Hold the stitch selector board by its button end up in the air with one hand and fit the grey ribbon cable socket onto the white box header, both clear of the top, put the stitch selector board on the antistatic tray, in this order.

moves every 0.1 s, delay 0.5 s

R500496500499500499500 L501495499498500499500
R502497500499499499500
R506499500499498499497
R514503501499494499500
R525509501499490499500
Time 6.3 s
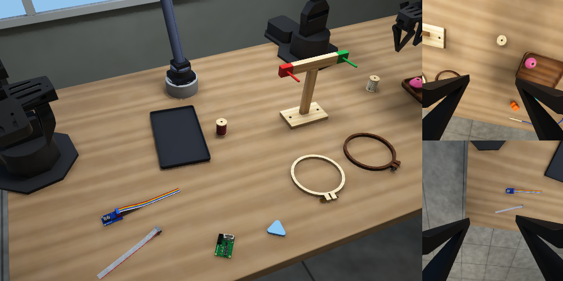C545 R421614353499600501584500554066 L624638471499600501584500554066

R537517502499484499500
R547525503499479499497
R558532504499474499500
R566537504500470499500
R572540504500466499500
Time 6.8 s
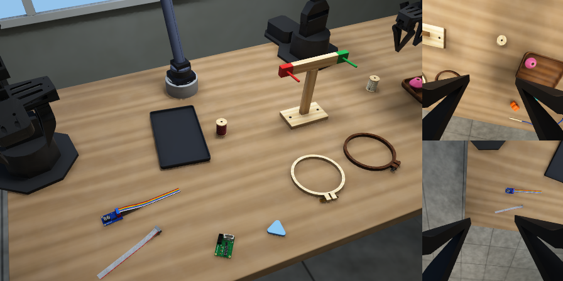C545 R423615353499600501583500556063 L624638471499600501584500554066

R575541504499463499500
R577540503499461498500
R578541503499459497496
R576542503499456497500
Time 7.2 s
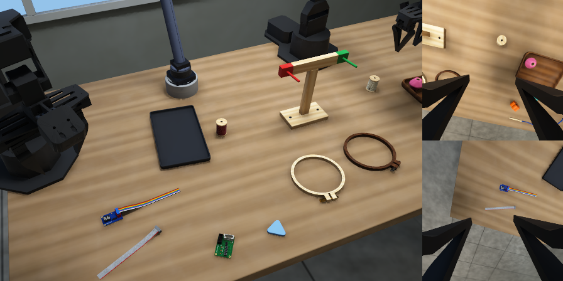C545 R435621353500600500570500571060 L624638471499600501584500554066

R575543503499453497500
R572543504499451497500
R567543504499449497500
R560540503500448497500
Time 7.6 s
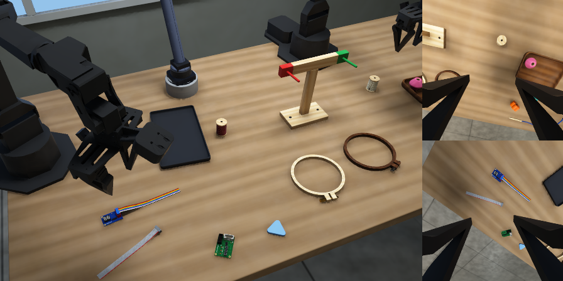C545 R457636355499600502536499593060 L624638471499600501584500554066

R552537502500449497496
R542532502500452497500
R533527501500456497500
R525521501500460497500
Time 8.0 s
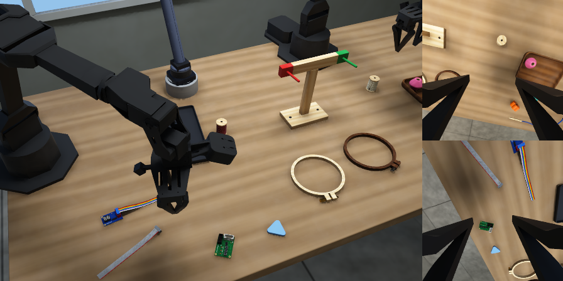C545 R483654357498600502476498597056 L624638471499600501584500554066

R519516500499465497500
R514511499499471497500
R511507499499477497500
R509503499499483497500
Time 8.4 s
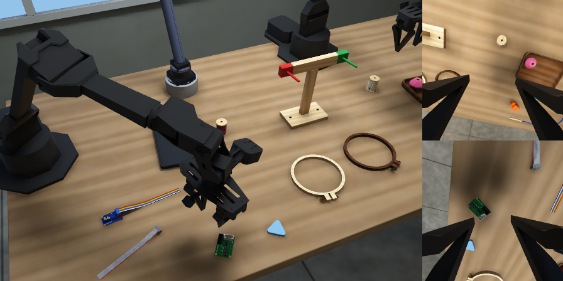C545 R496667358497600502431497572052 L624638471499600501584500554066

R507499499499488497500
R506496499499493497500
hold
hold
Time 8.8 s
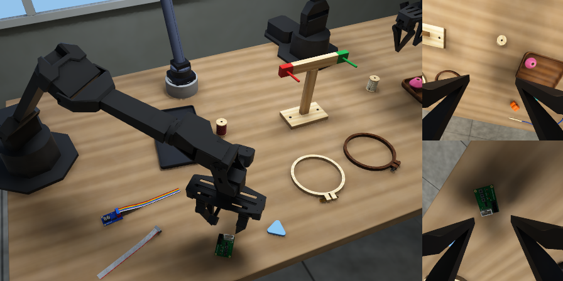C545 R502676358497600502406496533052 L624638471499600501584500554066

R504495499
R503499497499500499500
R501503494
R500507493498501500500
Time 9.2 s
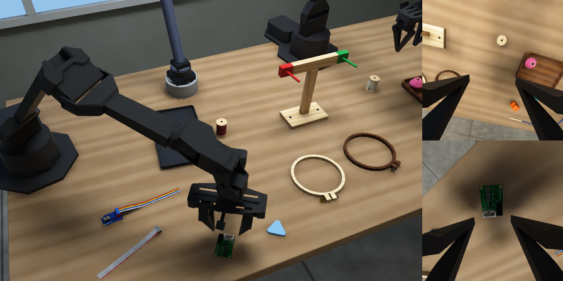C545 R503678358497600502402497521052 L624638471499600501584500554066

R500509492498501500500
R499509493498502501500
R499507495
hold
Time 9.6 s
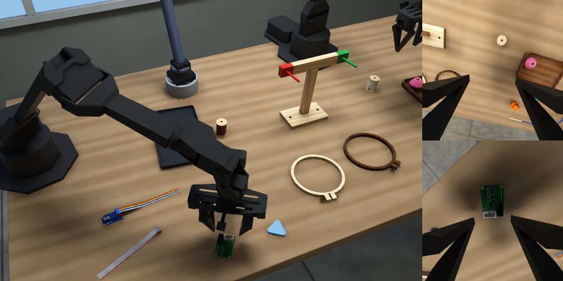C545 R502679358497600502402496520052 L624638471499600501584500554066

R501499497
hold
hold
hold
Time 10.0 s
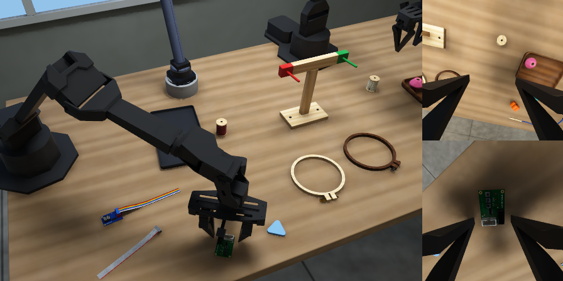C545 R502683356495600501402495521052 L624638471499600501584500554066

R501497498499500499496
R501497498499500499473
hold
hold
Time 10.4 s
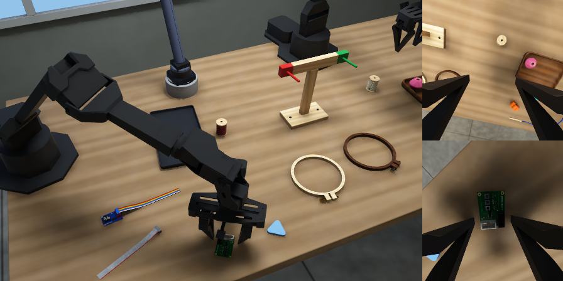C545 R502684356495600501402495521052 L624638471499600501584500554066

hold
hold
hold
L500494499498500499497
R501494499 L499493498
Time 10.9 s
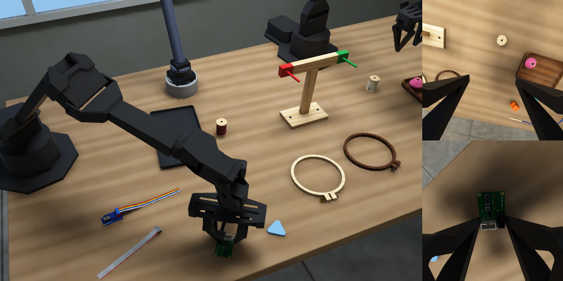C545 R502684356495600500402495521035 L624638471499600501584500554066

R501490499 L497490497498501500496
R501482499 L493485494497501501500
R500472500500502499500 L488480491496502501497
R501464501499510498500 L482474487495502502500
R503457501499520495500 L476469484494503503500
R504450502498530493500 L469463481493504504500
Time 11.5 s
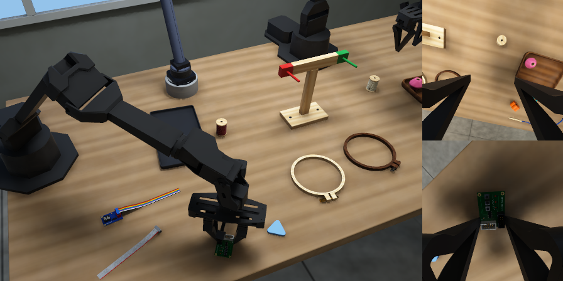C545 R502684356495600500402495521034 L624638471499600501584500554063

R503445503498537492500 L463459478492504505495
R500444506499543492500 L455457474491505507500
R497444509500548493500 L448457470489505508497
R494445513501551493500 L443460467488505509500
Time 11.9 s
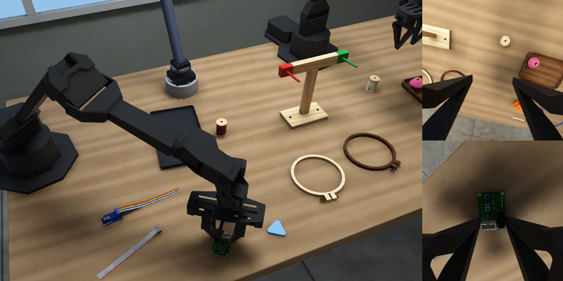C545 R500682357491600502404491527034 L621634469496600500585503553057

R492446515502552494500 L441464465488505510497
R491447518503553494500 L438469464488505510500
R490449520504553495500 L436474464489505511500
R490450522505552495500 L434478462488504511500
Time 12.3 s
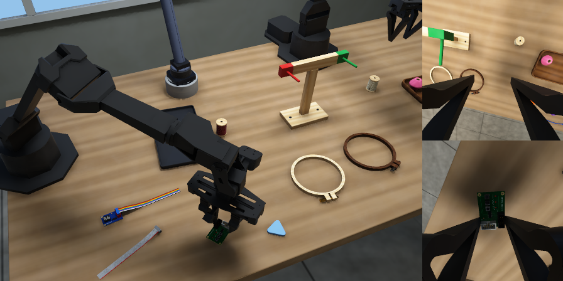C545 R500672359497600504424495565034 L609624461489599494586512549050

R490452524505552496500 L434481461487504512495
R490454525506552496500 L433484461486503512500
R490456526507552497500 L433487461486502513497
R491458526508551497500 L433490461486501513500
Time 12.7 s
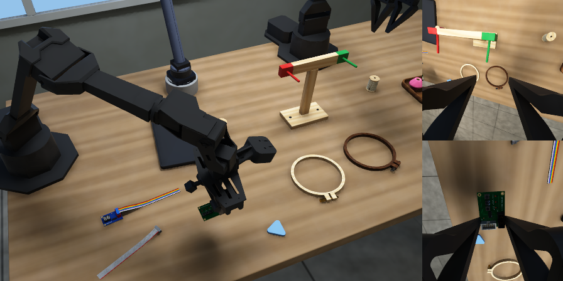C545 R498660363503600506477494597034 L590615451478596484586527544047

R491460526508551498500 L433492461487500514497
R491462527509551499500 L434494461487500514500
R492463527510551499500 L433496461487499515500
R493464527511551500500 L433498461487498516500
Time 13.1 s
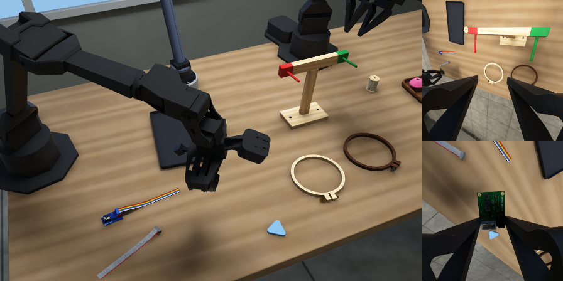C545 R495651369508599509531489594034 L572611440467591475583540537042

R494466525511550500500 L433499460487497517495
R496469524511548500500 L436501462488497517500
R497471522511545500500 L440502465490496517497
R499474520511542500500 L446502468491495517500
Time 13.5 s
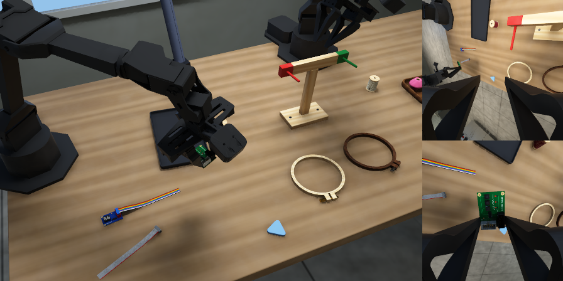C545 R492641377513598512585482550034 L549611427453581464576558531036

R501476517511538500500 L451502470492495518500
R502478515510534500500 L457501472493495518500
R503479514509530500500 L462501475494495517500
R503480512508526499500 L469499479495494516500
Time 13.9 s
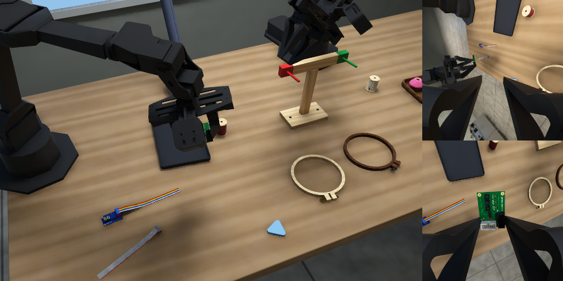C545 R490635384518597515598483492034 L528614415442567454564573525028

R504480510506522498500 L474496483496495515500
R504481507505518498500 L481494488497496514500
R504481506504514497500 L487495491498497512500
R503482505502510497500 L492494494499497509500
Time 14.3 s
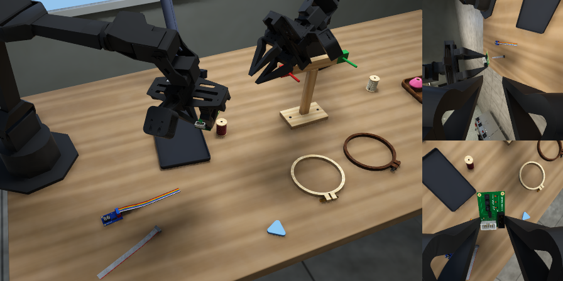C545 R491632389521596519585492447034 L513619406434553447548584523028

R503482504501507496500 L495495496
hold
hold
hold
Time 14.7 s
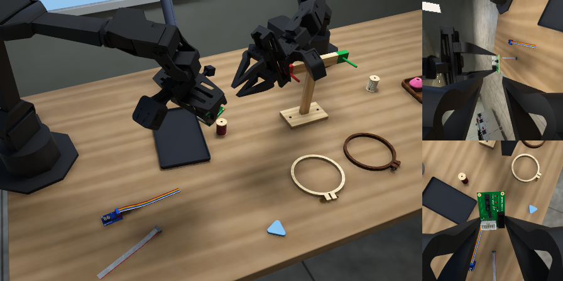C545 R491631391522595521568500427034 L505620401429541442534591523028

hold
L497498500498499503500
L494503498
L488508494498499503500
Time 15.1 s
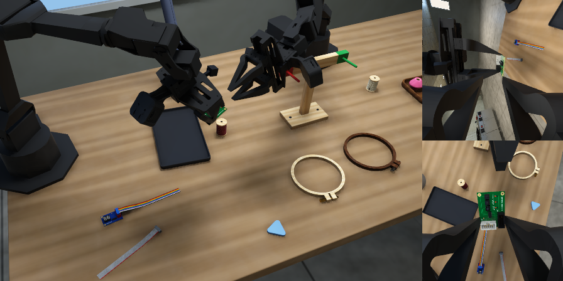C545 R492630392523595521562503422034 L504621399428537441529593524028

L482510489498499503500
L480506487
L481498487
L487491490497500502500
L493489494
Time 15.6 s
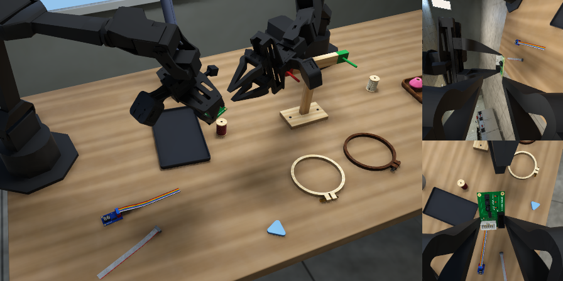C545 R492630392523595521562503422034 L504622399428536440527593523028

hold
hold
L499493499498500501489
L499497500498500501472
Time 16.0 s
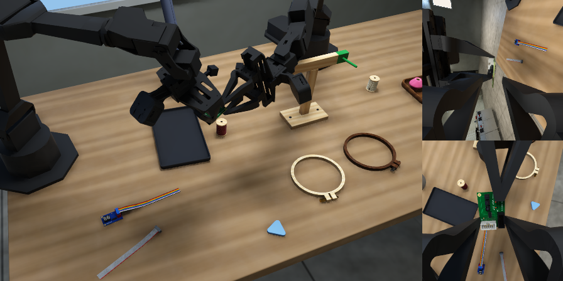C545 R492630392523595521562503422034 L499627396428535440526594524028

L499498501
L500498501499500500500
hold
hold
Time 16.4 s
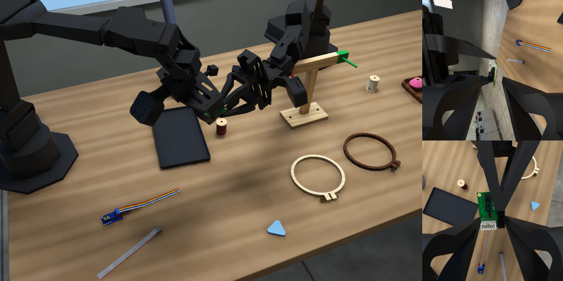C545 R492630392523595521562503422034 L497628394428535440526594523028

hold
hold
hold
R502483502499500495515
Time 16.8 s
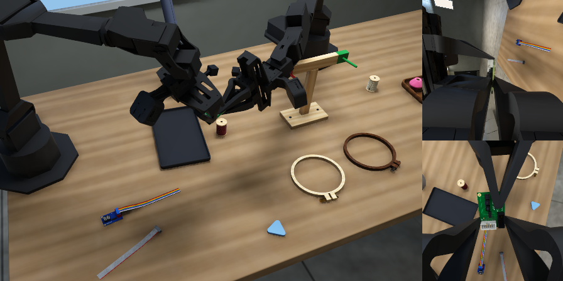C545 R492630392523595521562502422034 L497628395427534440525594523001

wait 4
R502483501
R501483500
R496483496
R488484489
R473488475498499497500
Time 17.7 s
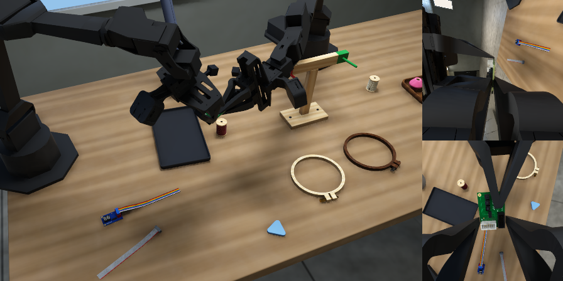C545 R492630392523595521562503422046 L497629395428535440526594523001

R460496461497499499497
R451510450496498501500
R449524447496497503493
R453541451495496504500
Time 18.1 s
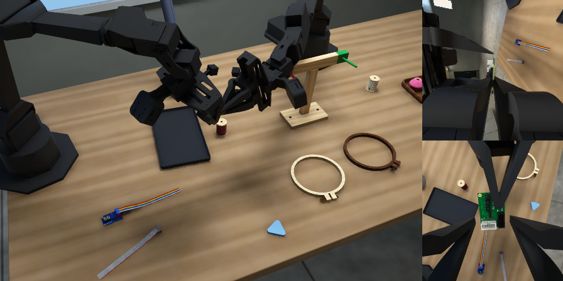C545 R492630392523595521563502422049 L497629395428535440526594523001

R461553458495496504494
R470564468495496503500
R478570476495497503496
R486570484496497503500
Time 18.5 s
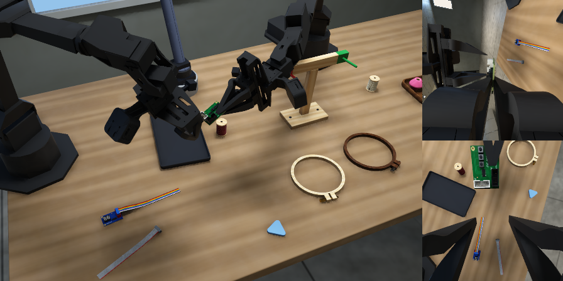C545 R480633380521596520565501424042 L497629395428535440526594523001

R491561490497498503500
R495546495
R497531497
R499517498
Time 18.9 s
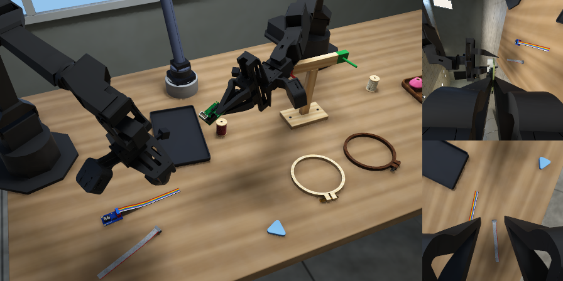C545 R467654366514598516569502428030 L497629395428535440526594523001

hold
hold
hold
R500505496
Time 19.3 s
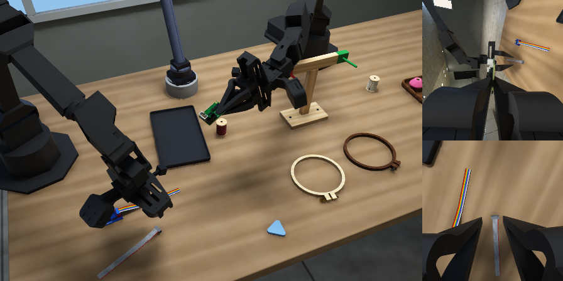C545 R465672364511598514571502429030 L497629395428535440526594523001

R499512493 L500494500499500501500
R499518492500500500500
R500520493
R501517496
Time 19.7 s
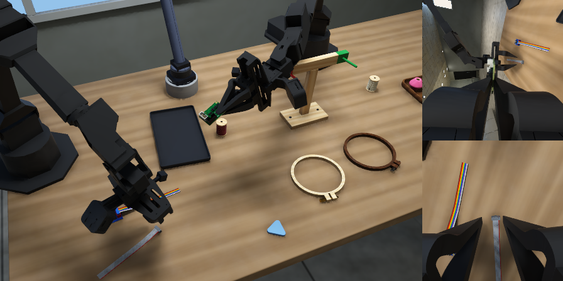C545 R465674364511598514571502429030 L497629395428535440526594523001

R502513498
R501507499
hold
hold
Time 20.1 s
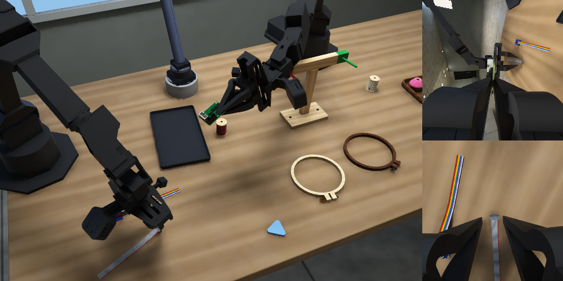C545 R464679362510598514571503430030 L497629395428535440526594523001

hold
R501499500500500500497
R501499500500500500479
R501499500
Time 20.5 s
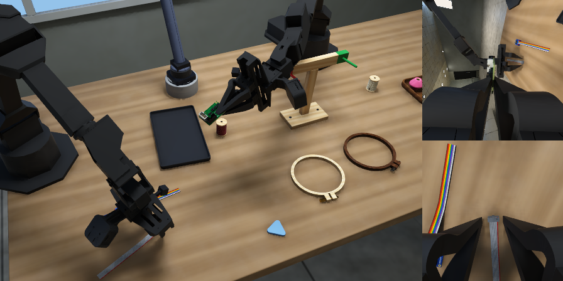C545 R465682362510598514571503429030 L497629395428535440526594523001

hold
hold
hold
hold
R501497499
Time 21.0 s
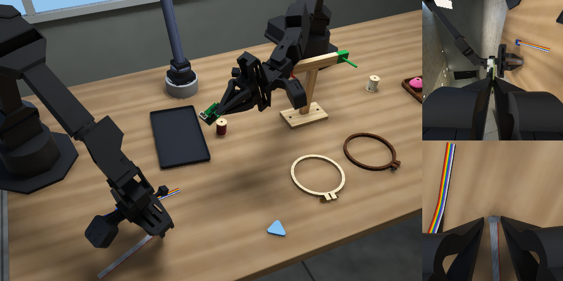C545 R464683362510598514571503429017 L497629395428535440526594523001

R502492499
R502484499
R503467500
R507447499
R511424501498501496500
R514410505
R516403511499502495500
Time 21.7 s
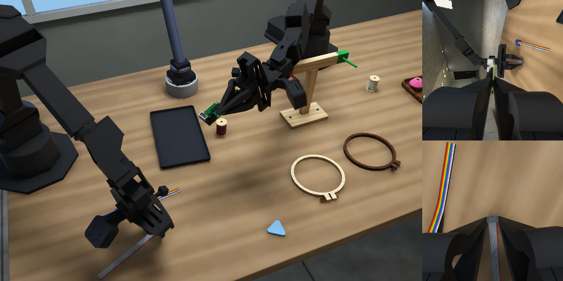C545 R464683362509598515571504429016 L497629395428535440526594523001

R519401516499502495500
R523403523500502495500
R526406529500502495500
R529413536501502494500
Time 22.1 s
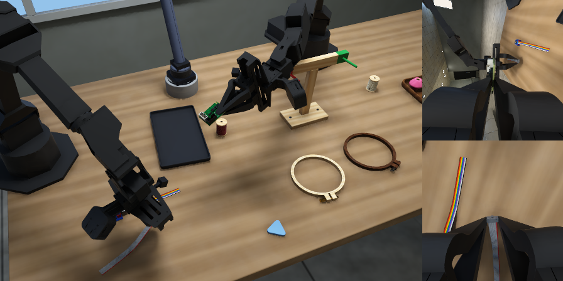C545 R465670363508598516570506429016 L497629395428535440526594523001

R531422540501503494500
R533436541502503494500
R533453540502503494500
R530475535503503495500
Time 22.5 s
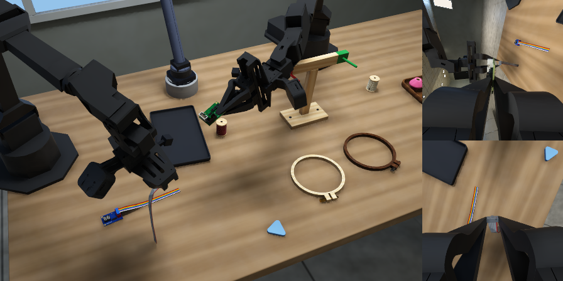C545 R470643368510598517567506426016 L497629395428535440526594523001

R526490528503503495500
R518499519
R513501511
R507500505
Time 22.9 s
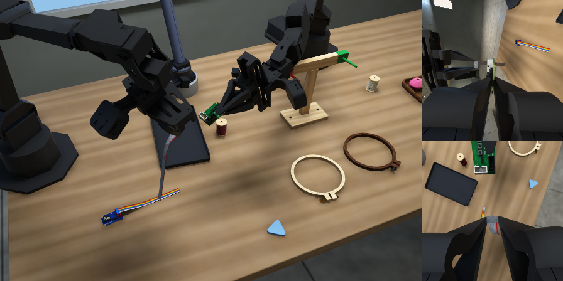C545 R480622380514597519564506423016 L497629395428535440526594523001

hold
hold
R501498502
hold
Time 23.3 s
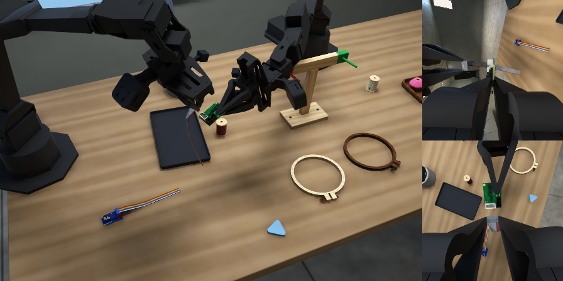C545 R487620388517596522562507422016 L497629395428535440526594523001

hold
hold
hold
hold
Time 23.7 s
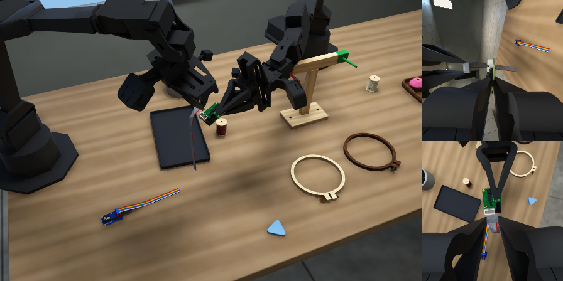C545 R488620389519596521562505422016 L497629395428535440526594523001

hold
hold
R501500504499501498500
R500502506498501497500
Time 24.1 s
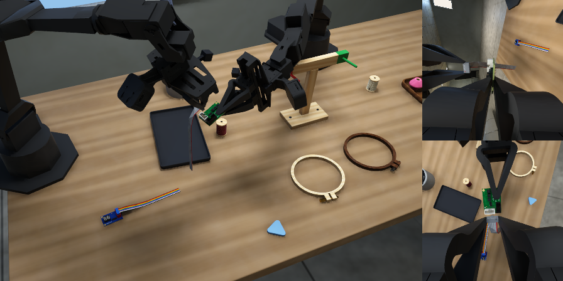C545 R488620389519596521562506422016 L497629395428535440526594523001

R500503508497501495500
R498499508496501494500
R498493507497501493500
R498491506497501494500
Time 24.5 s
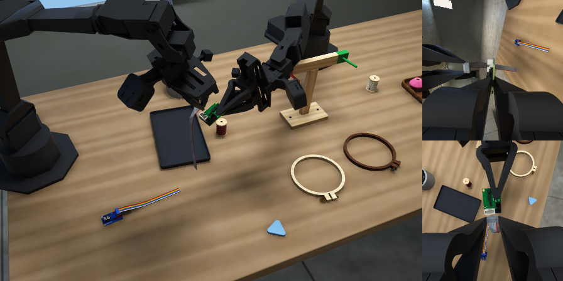C545 R488620389519596521562506421016 L497629395428535440526594523001

R498490504
hold
hold
hold
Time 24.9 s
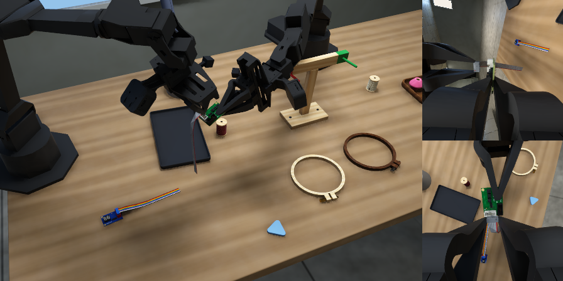C545 R489625390520596520561504421016 L497629395428535440526594523001

hold
R498489502
R499490502
R499491502
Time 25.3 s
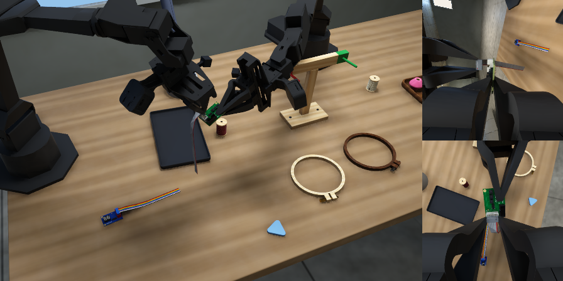C545 R488625391522596518560501420016 L497629395428535440526594523001

hold
hold
R499490502
hold
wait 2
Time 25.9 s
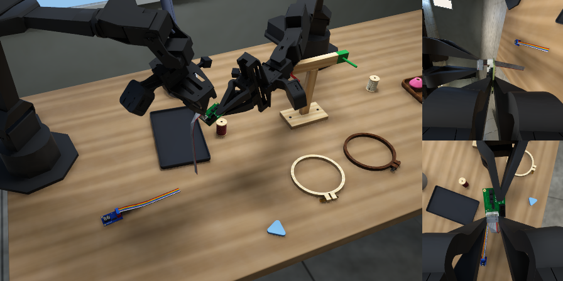C545 R489626391522596518560501420016 L497629395428535440526594523001

R499490503
R499491503
hold
R499491503
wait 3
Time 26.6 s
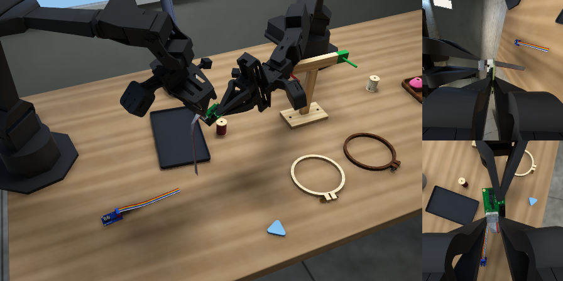C545 R489626391522596518560501420016 L497629395428535440526594524001

hold
hold
R500490503
R500491503 L500491500
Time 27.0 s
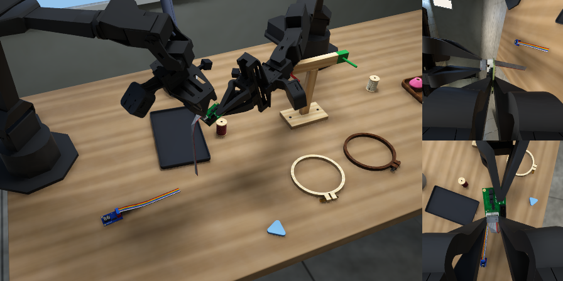C545 R489627391522596518560501420016 L497630395428535440526594524001

R500494504500499496500 L500489500
R500498505 L500486500498500501500
R501501506501499496500 L498482501497500502500
R501503507502499496500 L497477501
R501506508501499496500 L496473502497500504500
R501509510499499495500 L494469503497500505500
R500511511497500493500 L493465503496500506500
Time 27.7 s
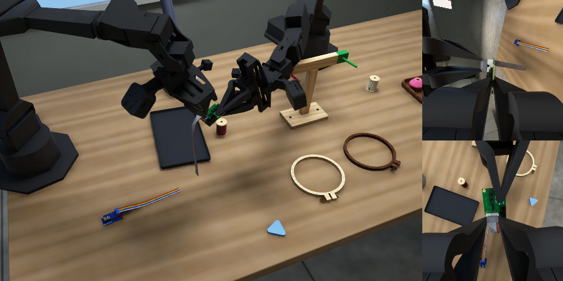C545 R489628392523596518560501420016 L497630395428535441527594523001

R500513513497501491500 L492462504
R500512513497500493500 L491461504
L492461504496500507500
R501508511504496503500
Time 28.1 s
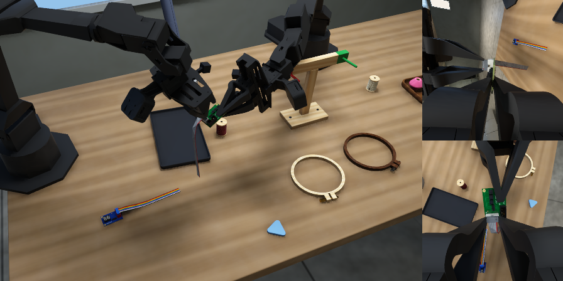C545 R489629392527595519560499420016 L497630395428536441528593523001

R501507510510493508500
R502507510514491511500
R503506509515491512500
R503505508512493510500
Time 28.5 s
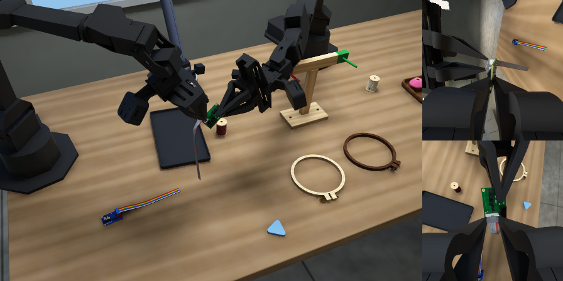C545 R489631392537592514557490418016 L497631395428536441529593522002

R502504508507495506500
R501505509499499500500
R501506510493502495500
R500506510490503493500
